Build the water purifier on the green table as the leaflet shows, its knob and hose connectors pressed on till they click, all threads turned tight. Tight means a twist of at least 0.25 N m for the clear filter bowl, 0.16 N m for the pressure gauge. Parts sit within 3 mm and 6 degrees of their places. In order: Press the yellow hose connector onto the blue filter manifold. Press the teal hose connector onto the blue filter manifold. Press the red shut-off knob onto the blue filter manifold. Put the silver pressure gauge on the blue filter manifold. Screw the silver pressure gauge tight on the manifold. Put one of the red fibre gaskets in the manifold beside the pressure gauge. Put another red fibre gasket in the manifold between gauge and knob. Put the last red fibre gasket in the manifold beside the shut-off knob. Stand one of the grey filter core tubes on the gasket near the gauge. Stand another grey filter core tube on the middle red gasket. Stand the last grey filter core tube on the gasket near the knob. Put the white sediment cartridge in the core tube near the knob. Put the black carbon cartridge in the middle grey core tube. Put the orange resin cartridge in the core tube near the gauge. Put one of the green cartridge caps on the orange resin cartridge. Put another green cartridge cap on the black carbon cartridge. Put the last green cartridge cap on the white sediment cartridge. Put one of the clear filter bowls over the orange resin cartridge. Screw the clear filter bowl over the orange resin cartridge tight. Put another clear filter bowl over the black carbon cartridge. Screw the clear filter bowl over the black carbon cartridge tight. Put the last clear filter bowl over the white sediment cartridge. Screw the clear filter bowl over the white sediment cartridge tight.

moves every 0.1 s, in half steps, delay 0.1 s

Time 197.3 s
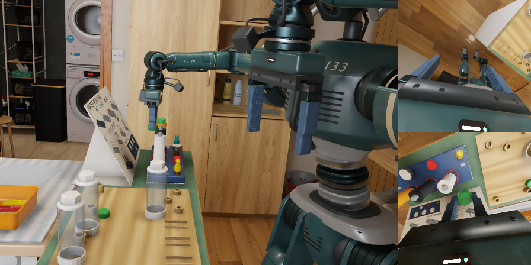C515 R470581572501600499499499400033e540523597 L533536390500600499457500590110e597485351

R511494607503500500500e535496506
R510500605e529500506
R510506594
R509512578
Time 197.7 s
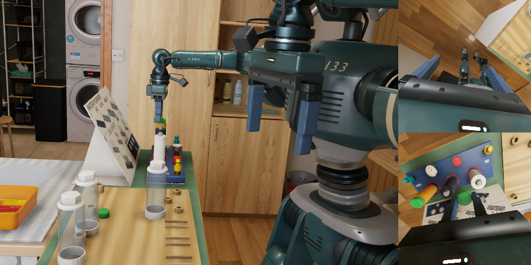C515 R472580593501600500500500400033e547523598 L533536390500600499457500590110e597485351

R506516557
R503516533
R501510513
R500504503
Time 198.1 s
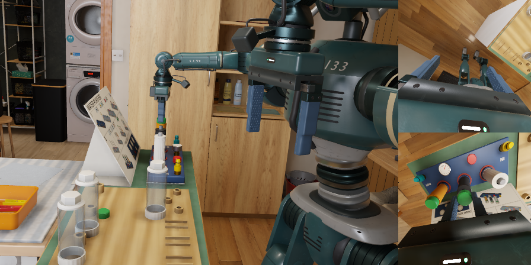C515 R473583602501600500500500400033e547522598 L533536390500600499457500590110e597485351

hold
hold
R499508499
R499514499
R500516500
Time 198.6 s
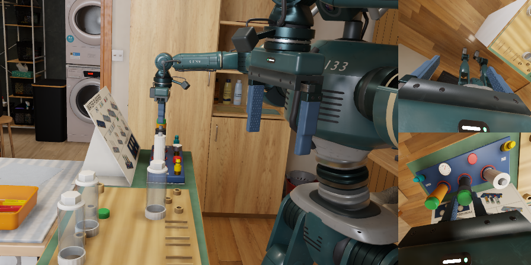C515 R473585602500600500500500400033e547522598 L533536390500600499457500590110e597485351

R500514500
R500514500
R500514500
R500512500
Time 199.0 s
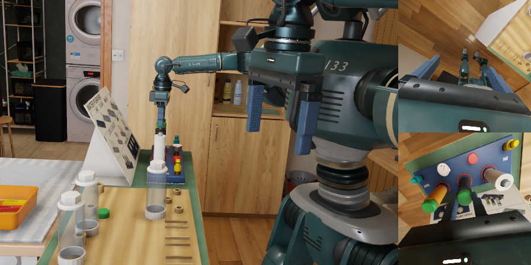C515 R473588602501600500499500400033e547522598 L533536390500600499457500590110e597485351

R500510500
R500506500
hold
hold
R500502500500500500513
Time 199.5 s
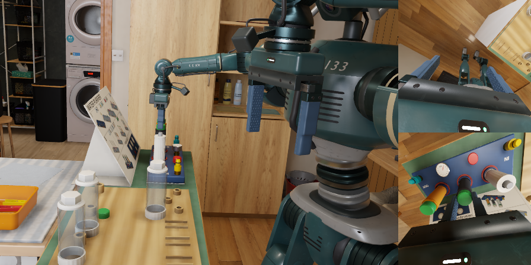C515 R473589602500600500499500400033e547522598 L533536390500600499457500590110e597485351

hold
hold
hold
R500492500
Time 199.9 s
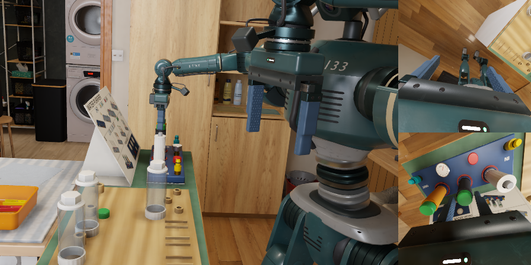C515 R473590602500600500499500400046e547522598 L533536390500600499457500590110e597485351

R500478497
R498464486
R492456464500496500500e497504500
R486464437500494500500e487506498
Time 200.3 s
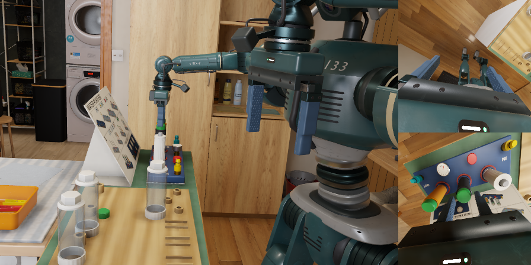C515 R472583598500600500501500400046e547522598 L533536390500600499457500590110e597485351

R480480413500492500500e475502496
R476494400500490500500e466504496
R476498397500488500500
R476504397500488500500
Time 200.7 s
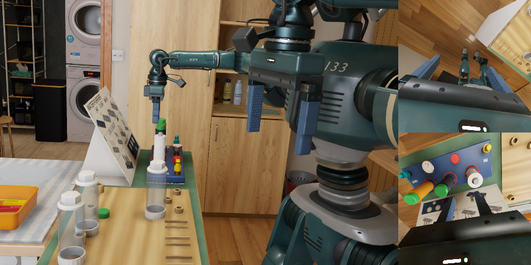C515 R468580578500600501508501400046e540523597 L533536390500600499457500590110e597485351

R478510399499488499500
R476520400499488499500
R477532401500488500500
R477540404500488500503
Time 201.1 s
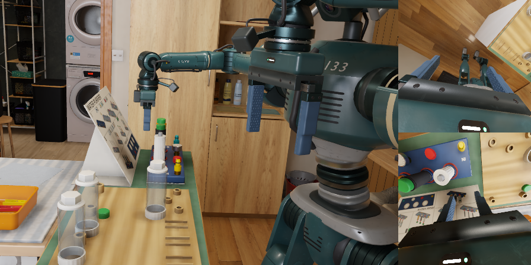C515 R463583560501600501515501401046e528523593 L533536390500600499457500590110e597485351

R479544406500486500500
R477546407499486501500
R479548408499488501500
R479546408500490500500
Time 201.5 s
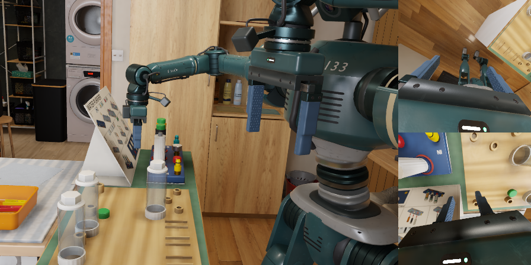C515 R459593540500600501525500403049e513526586 L533536390500600499457500590110e597485351

R480546407500488500500
R479546406499488501500
R479546408499490501500e439514439
R479546408500490500500e441514432
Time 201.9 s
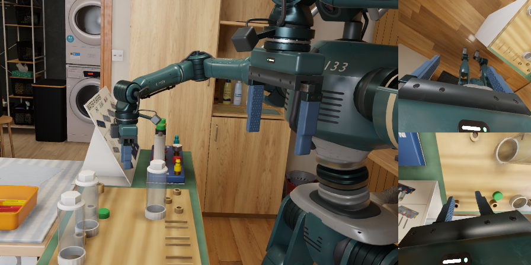C515 R454603520501600500533500406049e499530573 L533536390500600499457500590110e597485351

R477544407500490500500e444524424
R480542413500490500500e455526430
R482538424499492501500
R487530441499494501500
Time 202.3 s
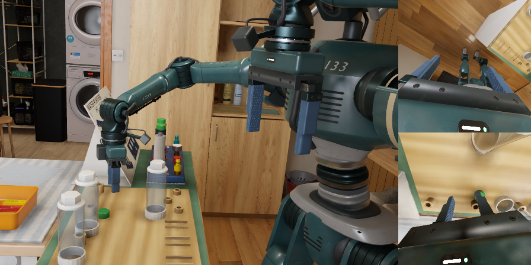C515 R449613499501600501540500408049e488535558 L533537390500600499457500590110e597486351

R492520459
R494512476
R496504490500500500500
hold
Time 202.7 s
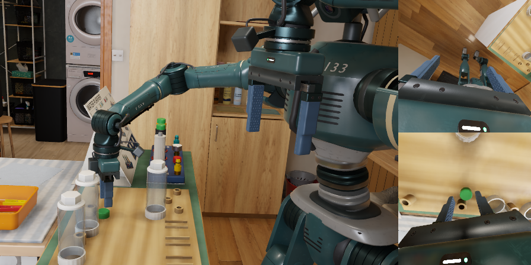C515 R448616493501600500541500409049e486537552 L533536390500600499457500590110e597486351

hold
R500508500
R500518500
R501530501
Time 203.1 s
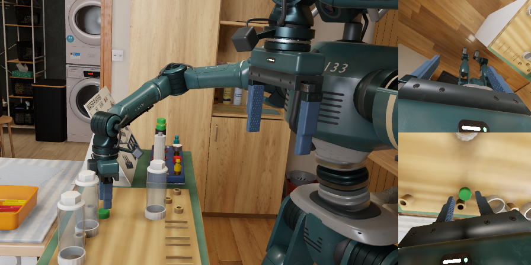C515 R448618493501600500541500409049e486538552 L533536390500600499457500590110e597486351

R501534501
R500528500
R499520501
R500512500
